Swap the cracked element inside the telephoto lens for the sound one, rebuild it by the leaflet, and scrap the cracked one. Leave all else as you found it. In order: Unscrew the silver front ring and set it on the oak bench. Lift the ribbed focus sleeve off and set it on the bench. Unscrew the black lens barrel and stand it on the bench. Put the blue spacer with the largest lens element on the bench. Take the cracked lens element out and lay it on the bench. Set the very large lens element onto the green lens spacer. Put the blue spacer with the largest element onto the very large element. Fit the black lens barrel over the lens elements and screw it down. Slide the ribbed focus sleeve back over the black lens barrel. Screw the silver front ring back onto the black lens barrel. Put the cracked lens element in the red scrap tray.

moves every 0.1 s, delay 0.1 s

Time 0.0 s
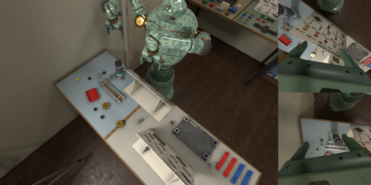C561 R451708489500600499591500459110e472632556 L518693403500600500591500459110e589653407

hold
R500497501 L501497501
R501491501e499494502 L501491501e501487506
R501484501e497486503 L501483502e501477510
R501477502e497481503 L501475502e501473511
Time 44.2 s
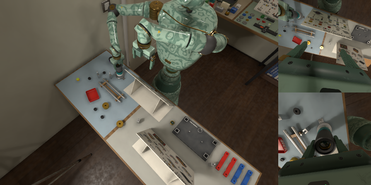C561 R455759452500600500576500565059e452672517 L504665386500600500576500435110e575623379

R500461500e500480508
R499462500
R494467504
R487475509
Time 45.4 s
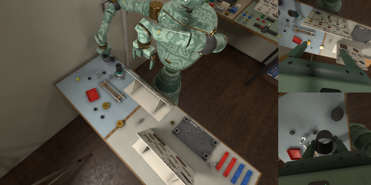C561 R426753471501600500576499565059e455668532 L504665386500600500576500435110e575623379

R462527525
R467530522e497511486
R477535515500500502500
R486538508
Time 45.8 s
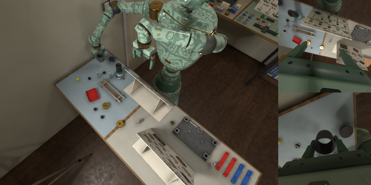C561 R410766482501600500576499565059e454673528 L504665386500600500576500435110e575623379

R494539504
R498535501
R500526499
R501516499
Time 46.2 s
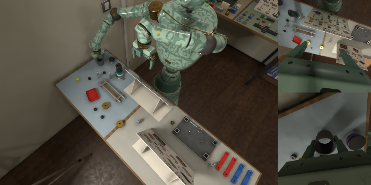C561 R408782483500600500576500565059e454682521 L504665386500600500576500435110e575623379

R501507499
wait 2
R501499500
hold
R501500500500500500514
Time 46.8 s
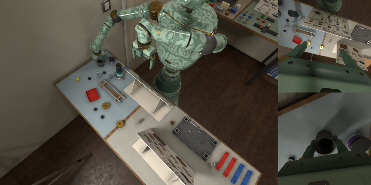C561 R408785483500600500576500565059e454685518 L504665386500600500576500435110e575623379

hold
hold
hold
R500493500
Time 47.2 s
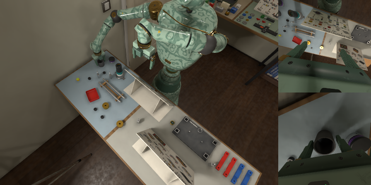C561 R408785483500600500576500565073e454685518 L504665386500600500576500435110e575623379

R500483500
R501472501
R502462500e497476515
R505458497500501500500
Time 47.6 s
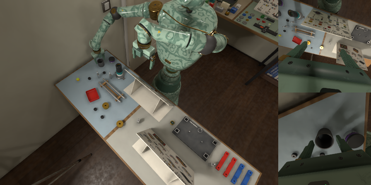C561 R408776483500600500576500565073e454681522 L504665386500600500576500435110e575623379

R510459493500503499500
R514468491500514499500
R517479490500532499500
R520487488501545499500
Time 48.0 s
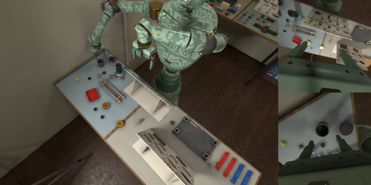C561 R412760480499600500585501552073e454671529 L504665386500600500576500435110e575623379

R524489485501549499500
R527490483500550499500
R528490482500550499500e499492499
R529489482501550499500e498491495
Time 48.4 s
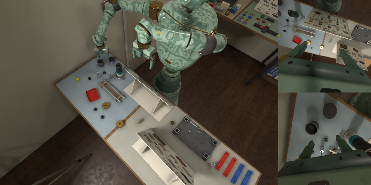C561 R423756474500600500598500483073e455669531 L504665386500600500576500435110e575623379

R529489481501550499500e498493494
R529490481500550499500e498493494
R528490482500550499500
R528489482501551499500
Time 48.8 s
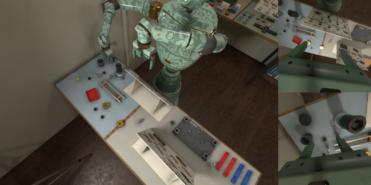C561 R435751465500600500561500421073e454665529 L504665386500600500576500435110e575623379

R528489482501551499500
R528490482501550500500
R528490482501550500500
R525491485500548500500
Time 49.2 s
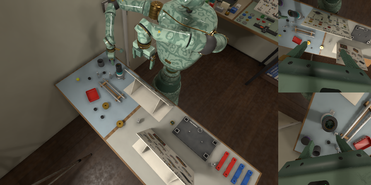C561 R446747457499600500490500400073e453662525 L504665386500600500576500435110e575623379

R519493488500543500500
R514499492500531499500
R510506494500515499500
R507508496
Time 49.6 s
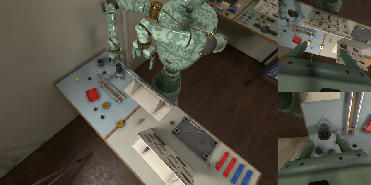C561 R454746452500600500440500420073e452660520 L504665386500600500576500435110e575623379

R503505499
R501501500
hold
hold
hold
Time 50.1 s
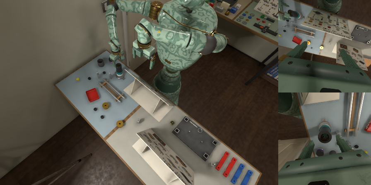C561 R455748452500600500440500420073e451661518 L504665386500600500576500435110e575623379

R500509500
R500519501
R500525501
R500528500
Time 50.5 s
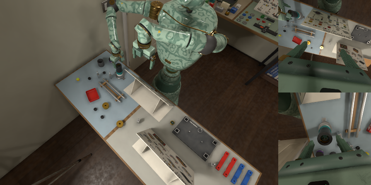C561 R455753452500600500440500420073e451663517 L504665386500600500576500435110e575623379

R500526500
R500521500
R500512500
hold
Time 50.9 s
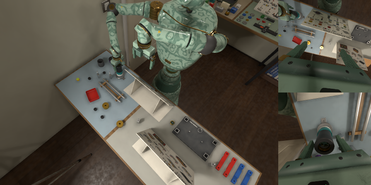C561 R455764452500600500440500420073e451668513 L504665386500600500576500435110e575623379

hold
R501499501500500500460
R500499501500500500460
R500499500500500500460
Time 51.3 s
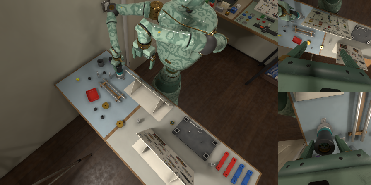C561 R455764452500600500440500420054e451669513 L504665386500600500576500435110e575623379

R500500500500500500490
R500500500500500500490
R500500500501500500490
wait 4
R500500500500483500500
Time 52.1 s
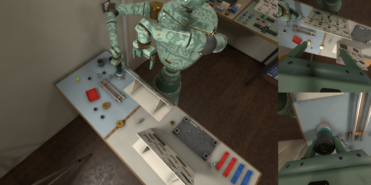C561 R455764451500600500440500420052e451669513 L504665386500600500576500435110e575623379

R500500500500465500500
R501499500500452500500
R501499500500446500500
R501499501500444500500
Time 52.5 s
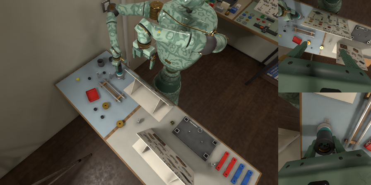C561 R455764451500600500479499402051e451669513 L504665386500600500576500435110e575623379

R501499501499444500500
R501499501499444500500
R501499501499444500500e500500501
R501499502499444499500
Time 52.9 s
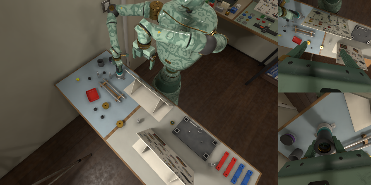C561 R455764451500600500558500419051e451671514 L504665386500600500576500435110e575623379

R501499502499444499500
R500499502499444499500
R500499502498445499500
R500499502498445499500e501501504
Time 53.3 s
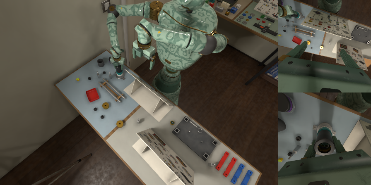C561 R455764451499600501599501489051e451672514 L504665386500600500576500435110e575623379

R499499502499444498500
R499499503499444498500
R499499503499444499500
R498499502500444499500e500500502
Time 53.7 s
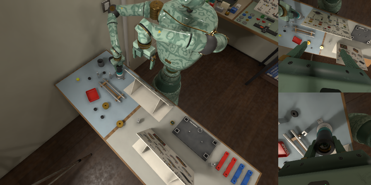C561 R456764451499600500575501566051e451673515 L504665386500600500576500435110e575623379

R498499502500445499500
R498499502500445499500
R497499502500444499500
R497499501500444499500e500500501
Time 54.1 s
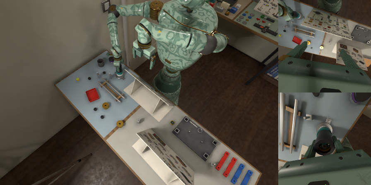C561 R456764451499600500502500600051e452673515 L504665386500600500576500435110e575623379

R497499501499445499500
R497499500499445499500
R498499500499444499500
R498499500499444499500e500499500
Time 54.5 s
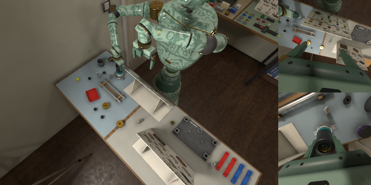C561 R456764452499600500428499569051e452674516 L504665386500600500576500435110e575623379

R498499499499445499500
R498499499499450499500
R499499499499458499500
R499499499499475499500
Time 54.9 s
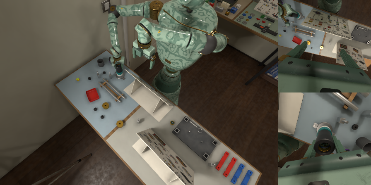C561 R455764452499600500400499496051e452674516 L504665386500600500576500435110e575623379

hold
hold
hold
R500499499499501499510
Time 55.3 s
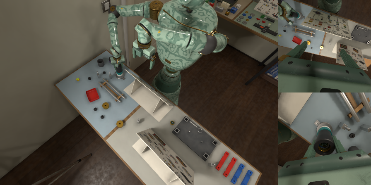C561 R455764452499600500404499474051e452675516 L504665386500600500576500435110e575623379

hold
R500500500500500499500
R500500500500500499500
R501499500500512499500
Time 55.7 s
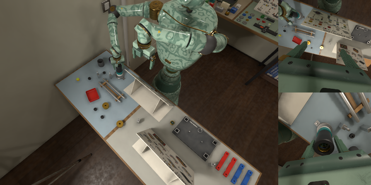C561 R455764452499600500403499474061e452675516 L504665386500600500576500435110e575623379

R501499500500532500500
R500500500500547500500e499496498
R500500500501553500500
R500499500501555500500
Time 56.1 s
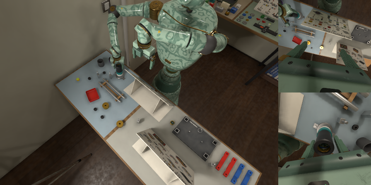C561 R455764451500600500401500515061e452674516 L504665386500600500576500435110e575623379

R501499501501555500500
R501499501501555500500
R501500500501556500500
R500500500501556500500
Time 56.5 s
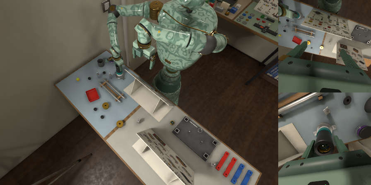C561 R455764452500600500443500582061e452674516 L504665386500600500576500435110e575623379

R500500500501556500500e499495498
R500499500501556501500
R501499500501555501500
R501499500501555500500
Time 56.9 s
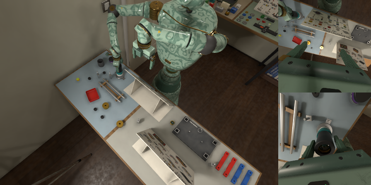C561 R455764451500600500523500597061e451672515 L504665386500600500576500435110e575623379

R501500500500556500500
R500500500500556500500
R500500501501555500500e500497498
R500499501501555500500
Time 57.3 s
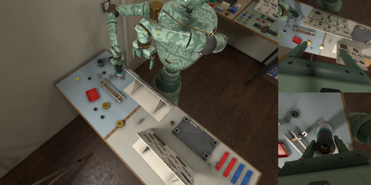C561 R455764451500600500588501548061e451672515 L504665386500600500576500435110e575623379

R501499500501556500500
R501500500501556500500
R500500500500556500500e499496498
R500500500500556500500
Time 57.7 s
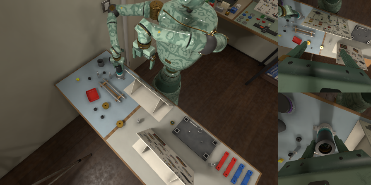C561 R455764451500600500595500468061e451671514 L504665386500600500576500435110e575623379

R501499500501555500500
R501499500501555500500
R500499501500556500500
R500499501500556500500
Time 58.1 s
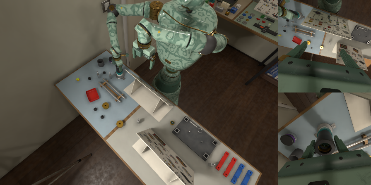C561 R455764451500600500540500408061e451670514 L504665386500600500576500435110e575623379

R501500500501556500500e500497497
R501500500501554500500
R500499500500552500500
R500500501500540500500
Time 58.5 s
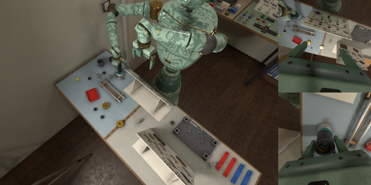C561 R455764451500600500460500409061e451669513 L504665386500600500576500435110e575623379

R500500500500519500500
R501499500500505500500
R501499500
R500499500500499500460
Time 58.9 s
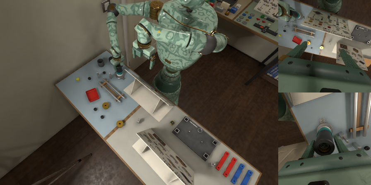C561 R455764451500600500429500429061e451669513 L504665386500600500576500435110e575623379

R500500500500499500460
R500500500500500500460
R500500500500500500490
R500500500500493500490
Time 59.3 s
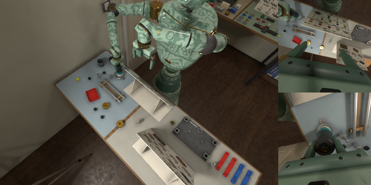C561 R455764452500600499430500429052e451669513 L504665386500600500576500435110e575623379

R500500500500481500490e499497498
R500500500500467500500
R500500500500455500500
R500500500499448500500
